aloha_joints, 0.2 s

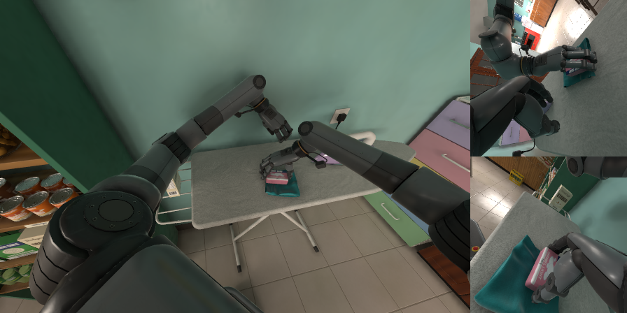R joints 83 20 -76 65 119 -65 -65, 552 129 907, 0 1 -100, -45 89 1, 88, tips 16 -5 123, 28 100 126, 6 100 125, -17 97 121. L joints 52 47 -24 78 98 -83 -94, 676 195 1006, 45 -20 -87, 38 92 -1, 40, tips 17 -19 124, 26 -75 125, 6 -75 125, -15 -75 121. Torso joints 643. Camera 119 45 1403, 61 40 -69, 55 -84 0
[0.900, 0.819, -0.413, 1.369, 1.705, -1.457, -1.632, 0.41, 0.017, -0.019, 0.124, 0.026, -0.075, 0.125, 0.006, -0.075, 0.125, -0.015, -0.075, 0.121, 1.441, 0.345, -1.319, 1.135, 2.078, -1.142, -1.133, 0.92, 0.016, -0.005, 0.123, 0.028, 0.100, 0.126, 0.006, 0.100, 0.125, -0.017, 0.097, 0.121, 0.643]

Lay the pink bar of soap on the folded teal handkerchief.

[0.900, 0.819, -0.413, 1.368, 1.704, -1.457, -1.632, 0.42, 0.017, -0.019, 0.124, 0.026, -0.075, 0.125, 0.006, -0.075, 0.125, -0.015, -0.075, 0.121, 1.441, 0.342, -1.316, 1.125, 2.078, -1.147, -1.139, 0.77, 0.017, 0.006, 0.125, 0.029, 0.096, 0.126, 0.006, 0.100, 0.125, -0.017, 0.098, 0.121, 0.643]
